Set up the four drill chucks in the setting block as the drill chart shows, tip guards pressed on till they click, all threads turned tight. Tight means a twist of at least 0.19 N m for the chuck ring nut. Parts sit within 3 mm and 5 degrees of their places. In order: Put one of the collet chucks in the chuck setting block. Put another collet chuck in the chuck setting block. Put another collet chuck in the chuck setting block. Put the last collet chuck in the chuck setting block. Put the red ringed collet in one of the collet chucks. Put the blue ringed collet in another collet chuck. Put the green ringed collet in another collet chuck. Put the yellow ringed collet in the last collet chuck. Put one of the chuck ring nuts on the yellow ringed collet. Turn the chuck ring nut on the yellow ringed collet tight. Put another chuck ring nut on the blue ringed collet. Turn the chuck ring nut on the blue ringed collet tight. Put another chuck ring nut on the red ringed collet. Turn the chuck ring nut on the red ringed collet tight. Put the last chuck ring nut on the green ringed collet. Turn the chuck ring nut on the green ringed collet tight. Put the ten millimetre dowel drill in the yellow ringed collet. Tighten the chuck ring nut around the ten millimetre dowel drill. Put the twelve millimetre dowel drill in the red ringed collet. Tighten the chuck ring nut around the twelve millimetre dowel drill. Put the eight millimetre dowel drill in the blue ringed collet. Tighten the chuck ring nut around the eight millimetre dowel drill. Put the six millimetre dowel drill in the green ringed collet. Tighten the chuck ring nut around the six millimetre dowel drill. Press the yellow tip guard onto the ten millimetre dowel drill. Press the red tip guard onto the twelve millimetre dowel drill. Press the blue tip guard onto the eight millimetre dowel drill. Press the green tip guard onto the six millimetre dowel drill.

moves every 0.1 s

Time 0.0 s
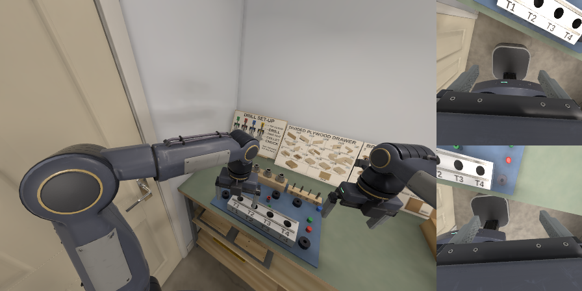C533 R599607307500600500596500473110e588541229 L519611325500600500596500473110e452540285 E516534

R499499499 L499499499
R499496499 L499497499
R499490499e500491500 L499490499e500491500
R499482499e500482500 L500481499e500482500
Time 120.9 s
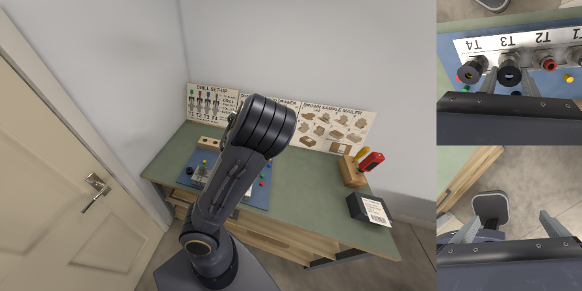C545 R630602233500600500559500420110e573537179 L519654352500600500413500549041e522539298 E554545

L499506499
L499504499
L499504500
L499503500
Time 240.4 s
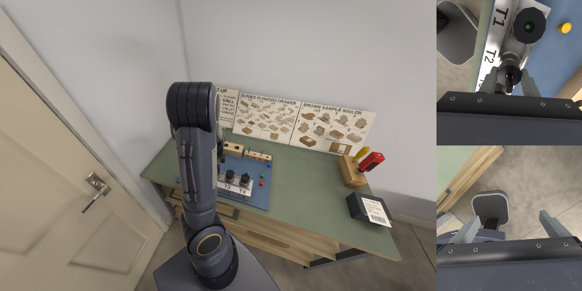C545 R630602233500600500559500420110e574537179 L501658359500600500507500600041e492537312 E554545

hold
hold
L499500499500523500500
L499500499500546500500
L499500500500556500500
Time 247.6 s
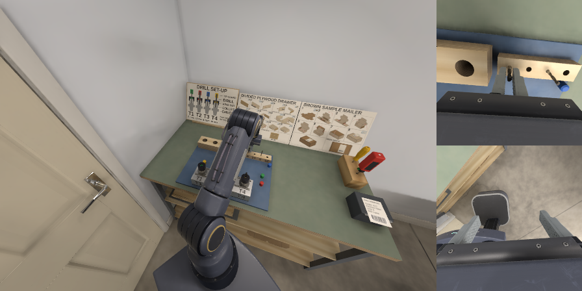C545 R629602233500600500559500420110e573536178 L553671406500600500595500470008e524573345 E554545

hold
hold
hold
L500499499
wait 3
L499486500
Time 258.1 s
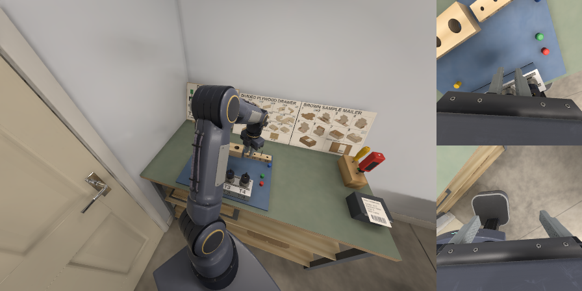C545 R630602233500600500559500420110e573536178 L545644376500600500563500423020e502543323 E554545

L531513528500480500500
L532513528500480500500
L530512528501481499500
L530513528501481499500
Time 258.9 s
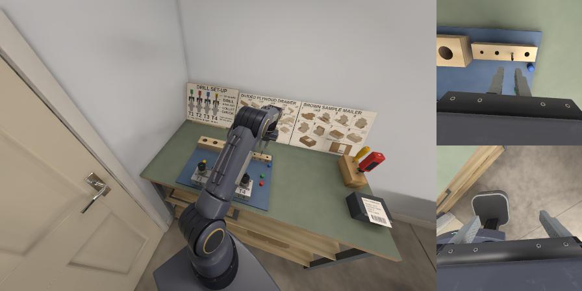C545 R629602233500600500559500420110e573536178 L569654398500600500594500465020e528566338 E554545

L508516507501494500500
L501511502
L499506500
hold
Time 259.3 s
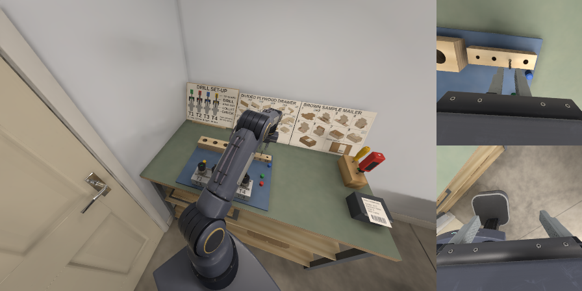C545 R629602233500600500559500420110e573536178 L571660400500600500595500470020e531571340 E554545

hold
hold
L500507499
L500515498
L500522498
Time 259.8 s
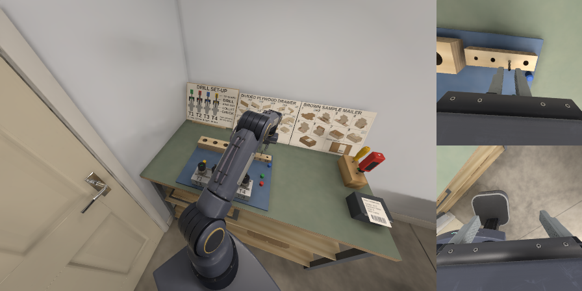C545 R629602233500600500559500420110e573536178 L572663400500600500595500470020e532572340 E554545

L500523499500500500480e507512503
L499519499e507511503
L500510499
L499504499
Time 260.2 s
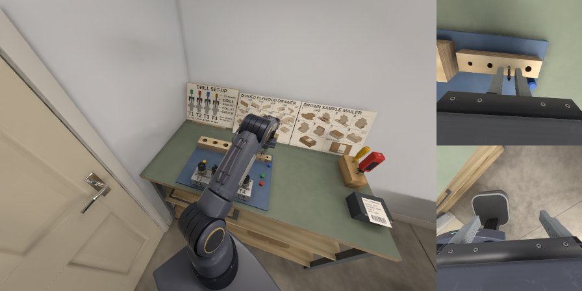C545 R629602233500600500559500420110e573536178 L572671400500600500595501470019e534576341 E554545

hold
hold
hold
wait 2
L500485499
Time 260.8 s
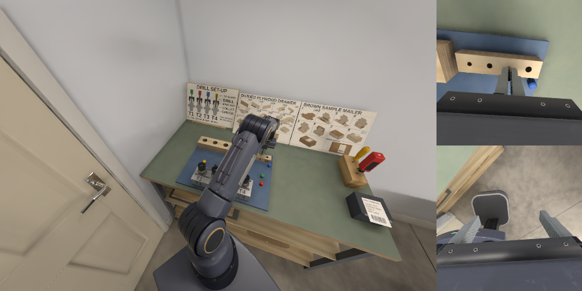C545 R629602233500600500559500420110e573536178 L572671400500600500595500470005e534576341 E554545

L499470499
L496456498500498499500
L490451496500495500500
L479453491500487500500
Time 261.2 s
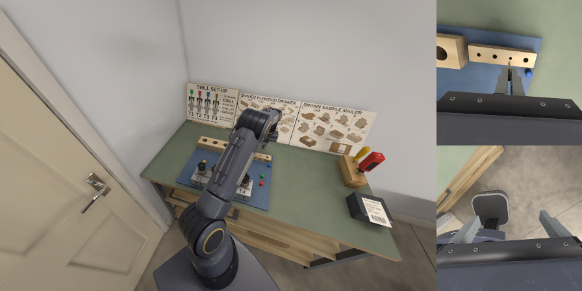C545 R629602233500600500559500420110e573536178 L570655399500600501596500473005e530567338 E554545

L468463486499479500500
L458475483499473500500
L452484481500470500500
L450489480500468500500
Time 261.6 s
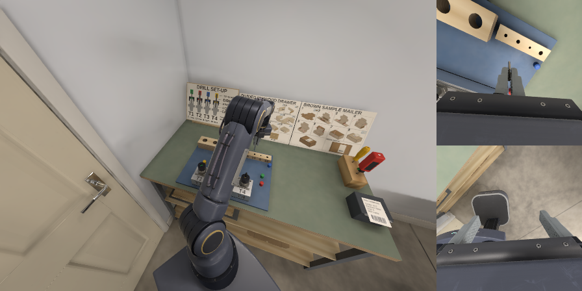C545 R629602233500600500559500420110e573536178 L554644393501600501600499509005e520553330 E554545

L450490479499468500500
L450491479499468501500
L449491479500467501500
L449491480500467500500
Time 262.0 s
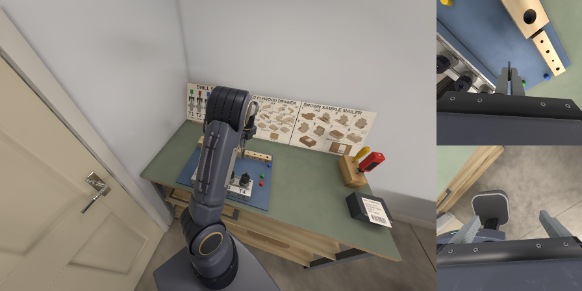C545 R630602233500600500559500420110e573537178 L534640385500600501585500553005e508543321 E554545

L449491479500467500500
L450491479499468500500
L449490479499468500500
L450490480500468501500
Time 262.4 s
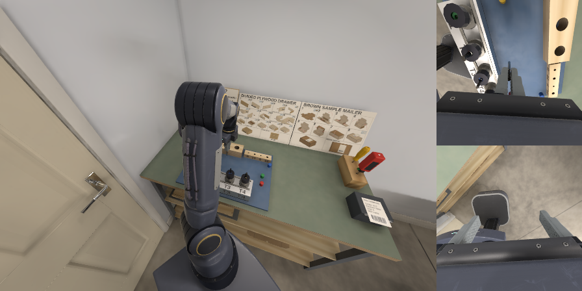C545 R630602233500600500559500420110e574537178 L513636376501600500551499586005e493537312 E554545

L449491480500467501500
L449491480500468500500
L450492480500468500500
L455500481499471500500
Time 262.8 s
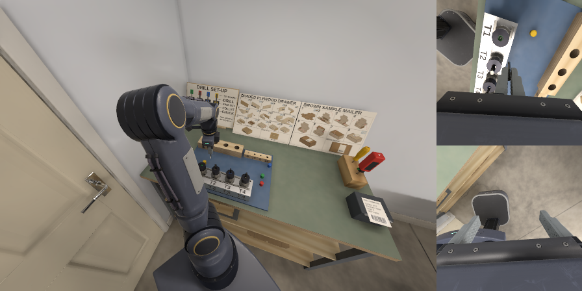C545 R630602233500600500559500420110e574537179 L494633369501600501512499599005e471536302 E554545

L464509484499476501500
L478514490500485501500
L491515497
L498511499
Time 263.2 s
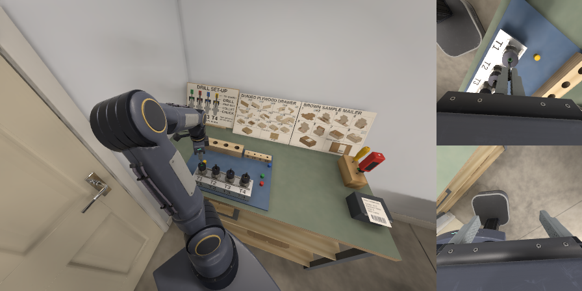C545 R630602233500600500559500420110e574537179 L482638364500600500483500599005e467537300 E554545

L500506500
hold
hold
hold
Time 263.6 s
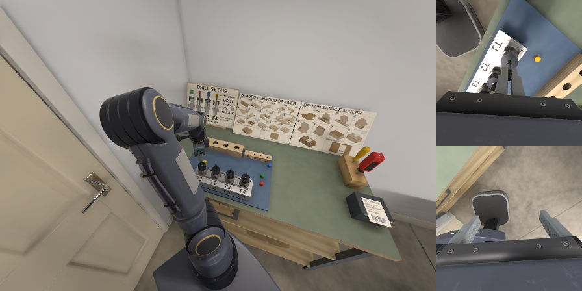C545 R630602233500600500559500420110e574537179 L482640364500600500484500599005e469537301 E554545

L500501499
L500502500
L500504500
L500505500
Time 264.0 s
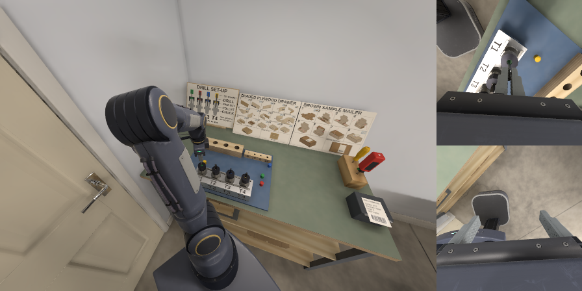C545 R630602233500600500559500420110e574537179 L482641365500600500484500599005e471536302 E554545

L500506499
L499506499
L499505499
L500503499
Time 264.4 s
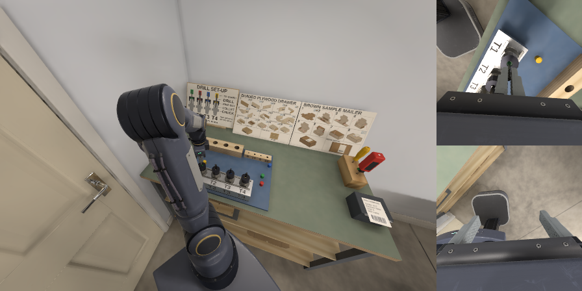C545 R630602233500600500559500420110e574537179 L482644364500600500484500599005e475536303 E554545

hold
hold
hold
L499506499
L499512499e525499511
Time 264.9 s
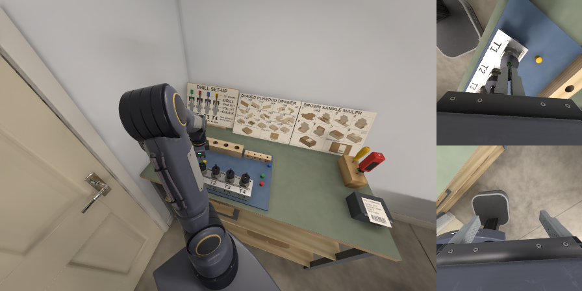C545 R630602233500600500559500420110e574537179 L482645365500600500484500599005e477536304 E554545

L499516499e529500514
L500514499
L499511499
L499507499500500500540
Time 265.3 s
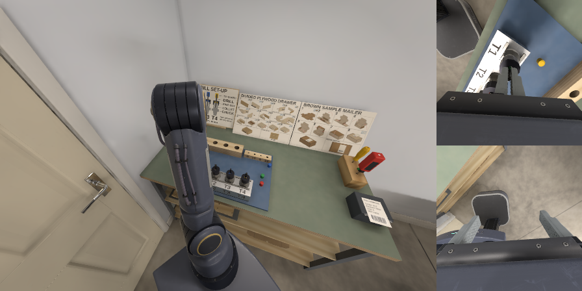C545 R630602233500600500559500420110e574537179 L482651364500600500484500599005e486536309 E554545

L499503499500500500540
L499501499500500500540
L500500499500500500540
hold
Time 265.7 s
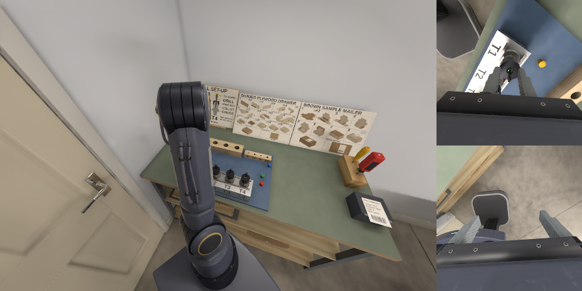C545 R630602233500600500559500420110e574537179 L482652364500600500484500599039e487537310 E554545

L499499499
hold
hold
L500501500
